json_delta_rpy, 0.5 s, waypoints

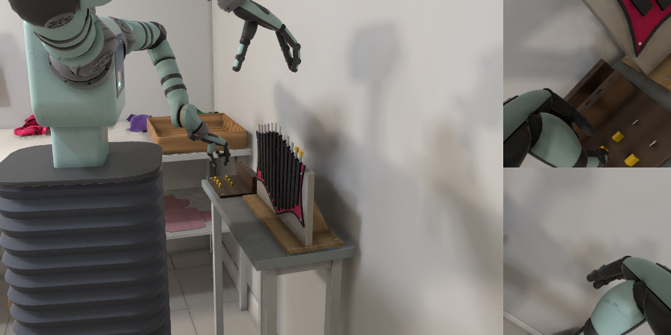R 359 -334 483, 0 0 -100, 100 0 0, 81, tips 13 -10 103, 18 89 104, 3 90 105. L 338 411 84, 9 2 -100, -98 -19 -9, 11, tips 13 -23 104, 13 -56 105, 5 -37 62. Base. Camera 201 -1249 581, 14 95 -29, 99 -15 0

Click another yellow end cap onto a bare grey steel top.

{"right": {"position": {"x": -0.1, "y": -0.1, "z": -0.1}, "thumb": {"thumb_x": -0.1, "thumb_y": 0.1, "thumb_z": 0.0}}, "left": {"position": {"x": -0.9, "y": -1.1, "z": -69.5}, "rotation": {"roll": 0.2, "pitch": -0.1, "yaw": 0.1}, "thumb": {"thumb_x": -0.3, "thumb_y": 0.3, "thumb_z": 0.3}, "index": {"index_x": -0.1, "index_y": 0.1, "index_z": 0.0}, "middle": {"middle_x": 0.0, "middle_y": 0.0, "middle_z": 0.1}}, "base": {"forward": 0.0, "left": -0.1, "turn_left": 0.0}}
